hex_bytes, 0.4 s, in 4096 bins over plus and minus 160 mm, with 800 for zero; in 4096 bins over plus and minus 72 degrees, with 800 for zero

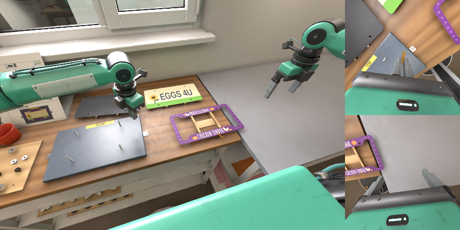R 424 350 433, 0 100 0, 96 0 28, 110. L -156 418 371, -3 100 2, 76 4 -65, 6. Base. Head -16 48. Camera 524, 0 75 67, 100 0 0

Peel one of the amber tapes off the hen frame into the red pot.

8008008008008008000004BA4AA82381A7E66ECFF0800800800800800
